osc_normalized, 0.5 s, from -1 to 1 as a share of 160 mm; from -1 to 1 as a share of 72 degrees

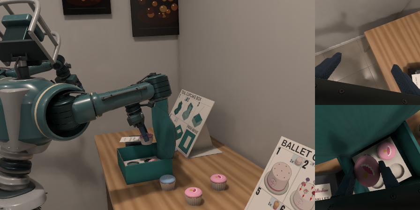R 471 -135 141, 24 -25 -94, -71 -71 1, 48. L 419 363 297, 43 19 -88, 42 -91 1, 110. Base. Camera -380 -1047 557, 70 68 -21, 69 -72 -5

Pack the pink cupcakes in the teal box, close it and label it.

[0.041, 0.033, -0.084, 0.000, 0.000, 0.000, 0.15, 0.000, 0.000, 0.000, 0.000, 0.000, 0.000, -1.00, 0.000, 0.000, 0.000]
